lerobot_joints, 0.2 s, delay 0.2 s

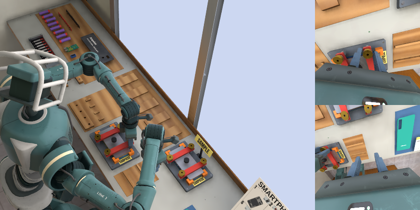R joints 122 73 -103 122 -73 100 -130, 353 -311 173, 0 -1 -100, -1 -100 1, 40. L joints 91 0 -94 89 91 -86 62, 385 -91 47, 0 0 -100, -45 -89 0, 34. Torso joints 369. Base. Camera -154 -991 1545, 39 51 -77, 84 -55 5
{"right_j1.pos": 121.8, "right_j2.pos": 73.1, "right_j3.pos": -103.2, "right_j4.pos": 121.7, "right_j5.pos": -73.4, "right_j6.pos": 100.0, "right_j7.pos": -130.3, "right_grip.pos": 37, "left_j1.pos": 91.1, "left_j2.pos": -0.3, "left_j3.pos": -93.7, "left_j4.pos": 88.9, "left_j5.pos": 90.9, "left_j6.pos": -86.5, "left_j7.pos": 62.1, "left_grip.pos": 31, "t1.pos": 368.8, "forward.pos": 0.0, "left.pos": 0.0, "turn_left.pos": 0.0}

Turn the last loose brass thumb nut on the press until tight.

{"right_j1.pos": 121.9, "right_j2.pos": 73.0, "right_j3.pos": -103.2, "right_j4.pos": 121.7, "right_j5.pos": -73.4, "right_j6.pos": 100.1, "right_j7.pos": -130.3, "right_grip.pos": 37, "left_j1.pos": 91.4, "left_j2.pos": -0.2, "left_j3.pos": -94.0, "left_j4.pos": 88.9, "left_j5.pos": 91.3, "left_j6.pos": -86.2, "left_j7.pos": 73.7, "left_grip.pos": 19, "t1.pos": 368.6, "forward.pos": 0.0, "left.pos": 0.0, "turn_left.pos": 0.0}
